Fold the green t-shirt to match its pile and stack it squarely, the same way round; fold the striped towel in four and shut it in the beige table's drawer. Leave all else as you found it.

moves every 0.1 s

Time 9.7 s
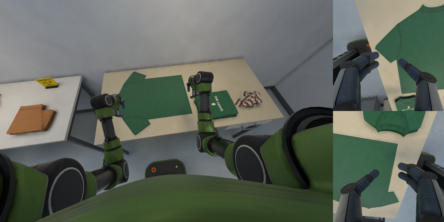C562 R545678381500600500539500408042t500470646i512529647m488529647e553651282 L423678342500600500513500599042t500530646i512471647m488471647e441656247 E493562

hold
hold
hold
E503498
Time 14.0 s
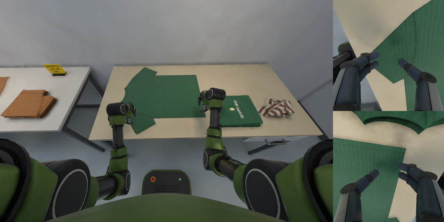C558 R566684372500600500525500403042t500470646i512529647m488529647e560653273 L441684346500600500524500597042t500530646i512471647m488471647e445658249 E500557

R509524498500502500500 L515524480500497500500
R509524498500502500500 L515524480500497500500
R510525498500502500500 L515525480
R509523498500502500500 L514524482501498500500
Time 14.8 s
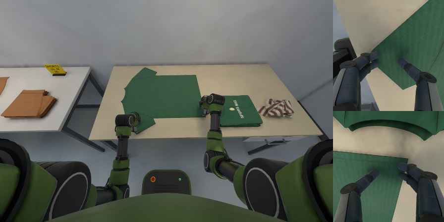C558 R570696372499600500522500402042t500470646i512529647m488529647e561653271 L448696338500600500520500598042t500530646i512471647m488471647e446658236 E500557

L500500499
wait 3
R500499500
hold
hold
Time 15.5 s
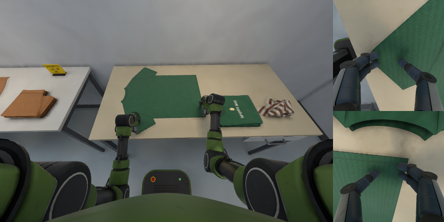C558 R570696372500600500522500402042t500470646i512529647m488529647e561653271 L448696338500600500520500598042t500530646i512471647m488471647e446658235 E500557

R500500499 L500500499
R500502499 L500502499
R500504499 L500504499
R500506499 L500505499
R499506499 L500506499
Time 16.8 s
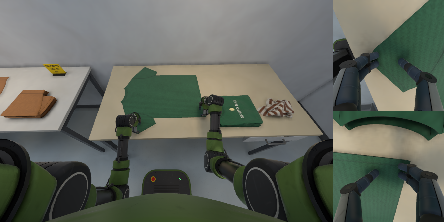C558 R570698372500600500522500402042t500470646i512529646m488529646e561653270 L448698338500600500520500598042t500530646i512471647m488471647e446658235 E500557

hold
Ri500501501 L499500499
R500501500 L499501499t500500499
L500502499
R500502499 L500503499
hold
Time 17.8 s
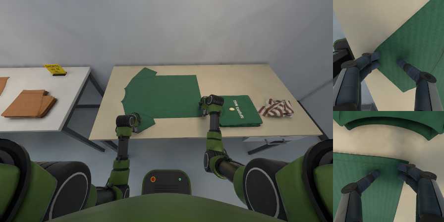C558 R570699373500600500522500402031t500476644i512524645m488525645e561653271 L448699338500600500520500598030t500523644i512477646m488477645e446658236 E500557

R499502503t500529488i500476493m500477493 L501502503t500470488i500524492m500524492
R499501503t500525489i500479493m500479493 L501501504t500476489i500521492m500521492
R499501503t500515494i500486496m500486496 L501500503t500489497i500512497m500512497
R499500502t500507498i500492498m500491498 L501500503t500498502i500505500m500505500
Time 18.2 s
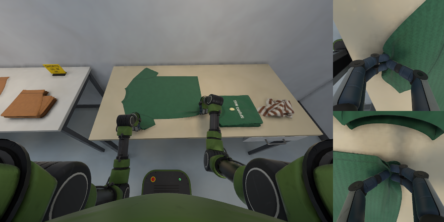C558 R570699374500600500522500402000t500494638i512510642m488511642e561653272 L448699339500600500520500598000t500504637i512493642m488492642e446658236 E500557

R499501503t500505500i500494499m500493499 L500502503t500502504i500502502m500502502
R499502503t500508498i500491498m500490498 L500503503t500501502i500503500m500503500
R499502504m500491498 L500504503t500502503i500501501m500502501
R499503503t500515493i500485494m500484494 L501504503t500497500i500504499m500504499
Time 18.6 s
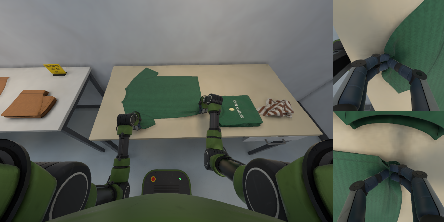C558 R570699376500600500522500402000t500494640i512509644m488511644e561653274 L448699341500600500520500598000t500506641i512494643m488494643e446658238 E500557

R499504504 L501503504t500497500i500503500
R499503504t500517490i500483492m500482492 L501503504t500489495i500509497m500509497
R499503504t500518490 L501502504t500487493i500510496m500511496
R499503503 L501502504t500483490i500514494m500515494
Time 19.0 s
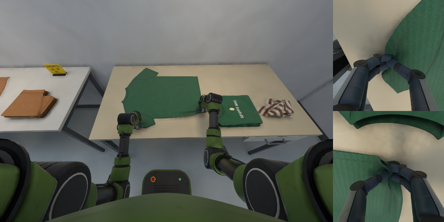C558 R569699377500600500522500402000t500494640i512509644m488511644e561652275 L449699342500600500520500598000t500503640i512497642m488495642e446658240 E500557

R499503503 L501502503t500482489i500514493m500516493
R499503502 L500502502i500514493m500515493
Ri500483492 L500502501i500514493
Lt500484490
hold
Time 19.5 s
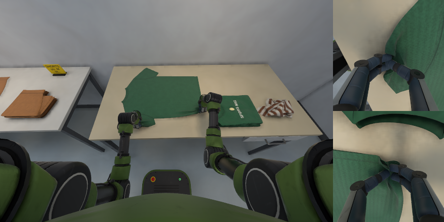C558 R569699378500600500522500402000t500494640i512509644m488511644e561652276 L449699343500600500520499598000t500502639i512499642m488498642e445658241 E500557

R500502500 L500503500m500514493
Li500514493
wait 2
R500497498 L500497497
R500492497m500481492 L500491496
R500486495 L500486495t500483490
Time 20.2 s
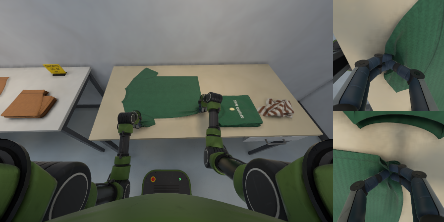C558 R569698377500600500522500402000t500494640i512509644m488511644e561652275 L449698342500600500520500598000t500502639i512499643m488499642e445658240 E500557

R500483495i500483492 L500482495
R500481494t500519489 L500481494i500514492
R500483495m500481491 L500482495m500515492
R500488496 L499487496i500515492
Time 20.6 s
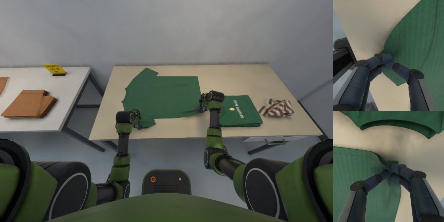C558 R569692376500600500522500402000t500494641i512509644m488510645e561652274 L449692341500600501520500598000t500501640i512499643m488499643e445658240 E500557

Ri500482491
hold
Lt500483490
hold
hold
Li500515492m500515492
Lt500483489
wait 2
R500499499 L500499502500499500500
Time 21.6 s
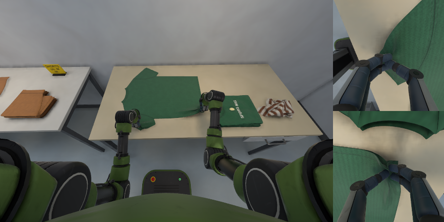C558 R569691375500600500522500402000t500494641i512508644m488510645e561652274 L449691341500600500520500598000t500500640i512499643m488499643e445658240 E500557

L499499505t500488493i500511494m500511494
L498499507t500505501i500495500m500495500
L498499507t500525505i500480503m500480503
L498499505t500532505i500466503m500473503
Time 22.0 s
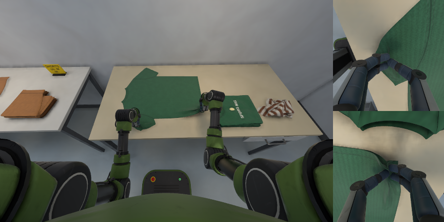C558 R569691375500600500522500402000t500494641i512508644m488510645e561652274 L448691343500600500519500598006t500513643i512489645m488489644e445658242 E500557

Lt500531504m500471503
Lm500480501
hold
hold
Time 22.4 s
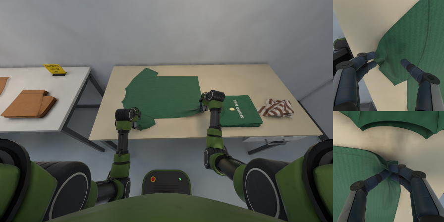C558 R569691375500600500522500402000t500494641i512508644m488510645e561652274 L448691343500600500519500598054t500537645i512465646m488465646e445658243 E500557

hold
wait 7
L500505507499500500500
L500511514
L500515514
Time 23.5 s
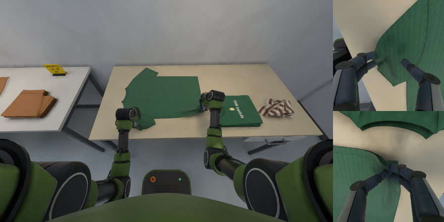C558 R569691375500600500522500402000t500494641i512508644m488510645e561652274 L448693345500600499519501598056t500537645i512464646m488464646e445658245 E500557

L500514508
L500512502
L500509499
hold
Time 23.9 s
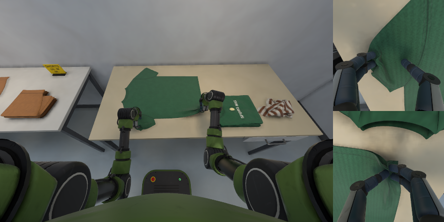C558 R569691375500600500522500402000t500494641i512508644m488510645e561652274 L448697347500600499519501598056t500537645i512464646m488464646e445658246 E500557

hold
hold
hold
L500500499
L500501499
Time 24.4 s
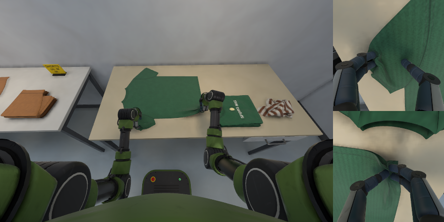C558 R569691375500600500522500402000t500494641i512508644m488510645e561652274 L448698347500600499519501598056t500537645i512464646m488464646e445658245 E500557

L500502499
L500502499
L500503499
L500503499
hold
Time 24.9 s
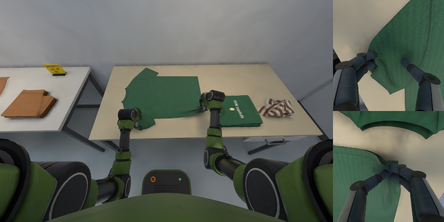C558 R569691375500600500522500402000t500494641i512508644m488510645e561652274 L448698348500600499519501598055t500537645i512464646m488464646e445658245 E500557

hold
L500502499t500498500i500503500m500503500
Lt500491499i500507500m500507500
Lt500482496i500514498m500514498
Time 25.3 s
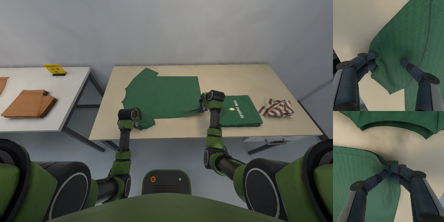C558 R569691375500600500522500402000t500494641i512508644m488510645e561652274 L448698348500600499519501598048t500532645i512467646m488467646e445658246 E500557

Lt500476493i500518496m500518496
L499501499t500483495i500515497m500515497
Lt500493499i500508499m500508499
L499500499t500501503i500502501m500502501
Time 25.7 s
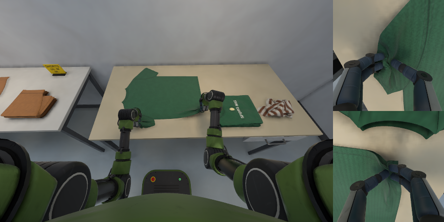C558 R569691375500600500522500402000t500494641i512508644m488510645e561652274 L448699347500600499519501598014t500514641i512483644m488483643e445658245 E500557

L500501499t500504504i500499502m500499502
Lt500504503
Lt500503502i500498502m500498502
L500502499t500503502
hold
Lt500503501
Lt500505501i500496501m500496501
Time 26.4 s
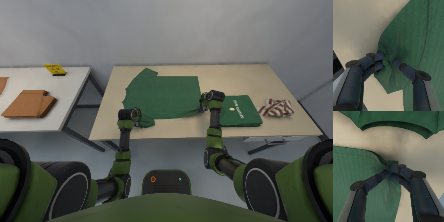C558 R569691375500600500522500402000t500494641i512508644m488510645e561652274 L448699348500600500519500598018t500517644i512482645m488482645e445658246 E500557

L500502498t500509501i500492501m500492501
Lt500511502i500490502m500490502
Lt500510501i500490501m500490501
Lt500509501i500492501m500492501
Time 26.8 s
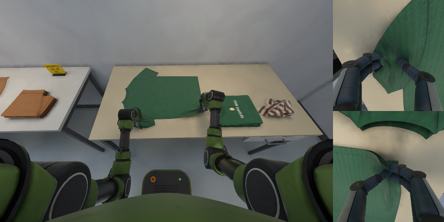C558 R569691375500600500522500402000t500494641i512508644m488510645e561652274 L448698348500600500519500598035t500527645i512475646m488475646e445658246 E500557

L500502499t500507501i500493501m500493501
Li500494501m500494501
Lt500500501i500500501m500500501
Lt500491498i500507499m500507499
L499502498t500479493i500517496m500517496
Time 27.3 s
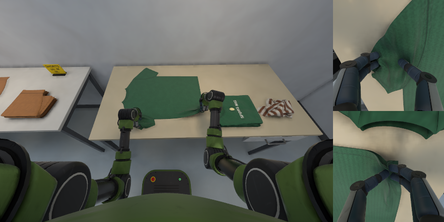C558 R569691375500600500522500402000t500494641i512508644m488510645e561652274 L448698348500600499519501598039t500529645i512472647m488472646e445658246 E500557

Lt500470487i500524492m500524492
Lt500477491i500520494
L500500499t500490497i500511497m500511497
L500500499t500502504i500502502m500502502
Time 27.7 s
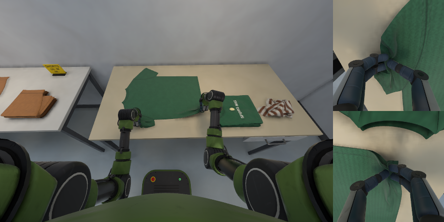C558 R569691375500600500522500402000t500494641i512508644m488510645e561652274 L448699347500600499519501598000t500505637i512491642m488491641e445658245 E500557

L500501499t500505505i500499502m500499503
L500502499t500506505i500498503m500498503
L500503499i500497502m500497502
Lt500504502i500497502m500497502
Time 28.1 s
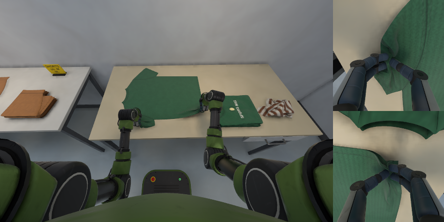C558 R569691375500600500522500402000t500494641i512508644m488510645e561652274 L448699348500600499519501598002t500510642i512491644m488491644e445658245 E500557

Lt500504502
L500502499i500496502m500497502
Lt500505502i500494502m500495502
Lt500508502i500491502m500492502
Lt500510502i500490502m500490502
L500502498t500510502i500491502m500490502
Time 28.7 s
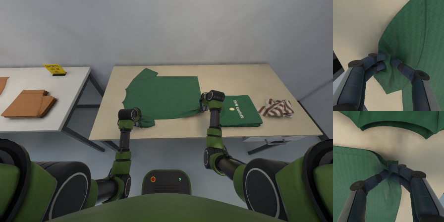C558 R569691375500600500522500402000t500494641i512508644m488510645e561652274 L448699348500600500519500598012t500515644i512486645m488486645e445658246 E500557

Lt500509502i500492502m500491502
Lt500504502i500496502m500496502
L499502498t500496500i500502500m500503500
Lt500488496i500509497m500510497
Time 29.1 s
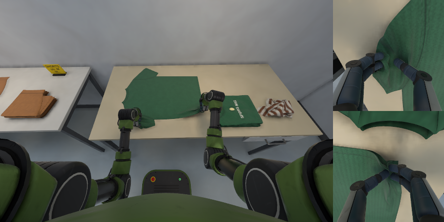C558 R569691375500600500522500402000t500494641i512508644m488510645e561652274 L448698348500600500519500598021t500520645i512482646m488482646e445658246 E500557

Lt500481492i500515495m500515495
Lt500481491i500515494m500515494
Lt500487494i500511496m500511496
L500500499t500494498i500506498m500507498
Lt500498500i500503500m500503500
L500501499t500500502i500501501m500501501
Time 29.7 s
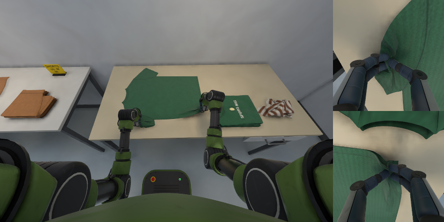C558 R569691375500600500522500402000t500494641i512508644m488510645e561652274 L448699347500600499519501598000t500507641i512492643m488493643e445658245 E500557

L500502499t500502502i500499501m500499501
Lt500503502i500498501m500498501
Lt500503502i500498502m500498502
hold
L500502499t500500501i500500501m500500501
Lt500497499i500503500m500503500
Lt500490495i500508497m500508497
L500502499t500484491i500513494m500513494
Lt500478487i500517491m500517491
Lt500478487i500517491m500517491
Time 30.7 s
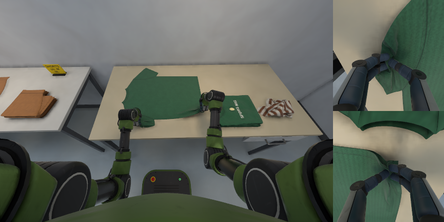C558 R569691375500600500522500402000t500494641i512508644m488510645e561652274 L448699348500600499519501598000t500506642i512494644m488495644e445658245 E500557

hold
hold
L500502499
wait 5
R500500497 L500497497
R500500494 L500492494
R500500489 L500488490
R500500484 L500485486
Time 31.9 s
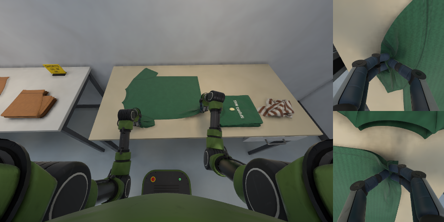C558 R569692374500600500522500402000t500494641i512508644m488510645e561653272 L448697346500600499519501598000t500506642i512494644m488495644e445658244 E500557

R500500479 L500484482
R499501475 L500485479
R499501472 L500489476
R499500469 L500494475
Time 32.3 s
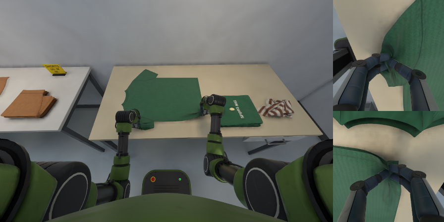C558 R569692367500600500522500402000t500494641i512508644m488510645e560655266 L448693340500600500519500598000t500506642i512494644m488495644e445658239 E500557

R500500468 L500498474
R500499468 L500499474
R500500470 L500500474
R500500471 L500500475
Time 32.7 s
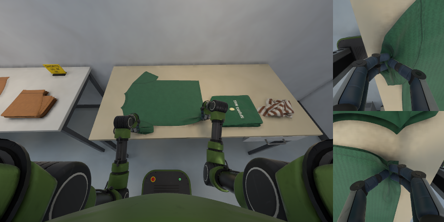C558 R569692356500600500522500402000t500494641i512508644m488510645e558657257 L448692332500600499519501598000t500506642i512494644m488495644e446657231 E500557

R500500474 L500500478
R500499478 L500499482
R500499484 L500499486
R500500488 L500500490
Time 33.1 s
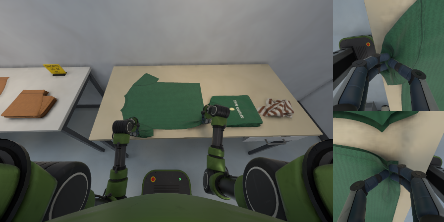C558 R569692349500600500522500402000t500494641i512508644m488510645e557658250 L449692326500600499519501598000t500506642i512494644m488495644e446656225 E500557

L500500494
R500500496
hold
hold
hold
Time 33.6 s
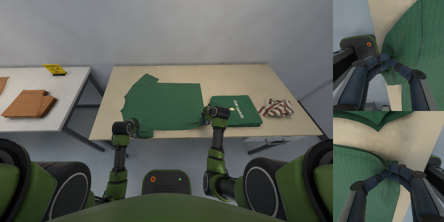C558 R569692347500600500522500402000t500494641i512508644m488510645e557658248 L449692324500600499519501598000t500506642i512494644m488495644e446656223 E500557

R500498500501501499500 L499493501501501500500
R500496501 L499487503501502500500
R500494502 L499480506502503500500
R501493503501500500500 L500478508501503500500
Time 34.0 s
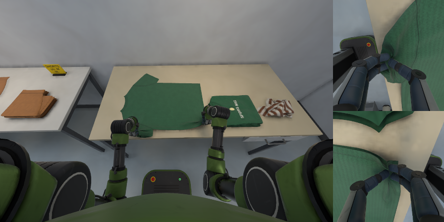C558 R569691348500600501521500402000t500494641i512508644m488510645e557658249 L448688326500600501522499598000t500506642i512494644m488495644e446656225 E500557

R501493504 L500475510501503500500
R501493504 L500473512500503500500
R501493505500500500500 L499471515499503500500
R501492506498500500500 L499470518499503500500
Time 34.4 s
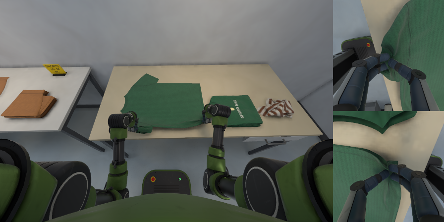C558 R570689350500600501521501402000t500494641i512508644m488510645e557658250 L448679330500600501525499597000t500506642i512494644m488495644e446657232 E500557

R501492507496500500500 L499470523498502500500
R501492508495500500500 L500471528497501500500
R501492510493500500500 L500472533495501500500
R501492511491500500500 L500473537494500500500
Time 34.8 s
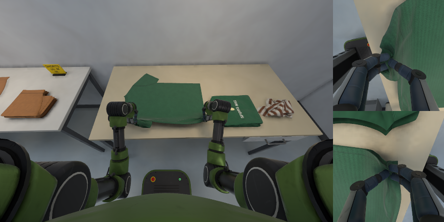C558 R570687353500600495521495402000t500494641i512508644m488510645e559657256 L448670340500600497527503596000t500506642i512494644m488495644e445658247 E500557

R501491513490500500500 L500476542493500500500
R501491514489500500500 L500479545493500500500
R501491516488500500500 L499484547492500500500
R500491517488500500500 L499489548492500500500
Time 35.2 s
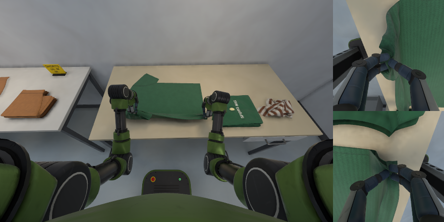C558 R570684357500598482521482404000t500494641i512508644m488511645e560654268 L448664354500599488527512596000t500506642i512494644m488495644e445654269 E500557

R500492517488500500500 L499495549492500500500
R500494518488500500500 L500501549492500500500
R501496518487500500500 L500507548492500500500
R501498518487500500500 L500511546493500500500
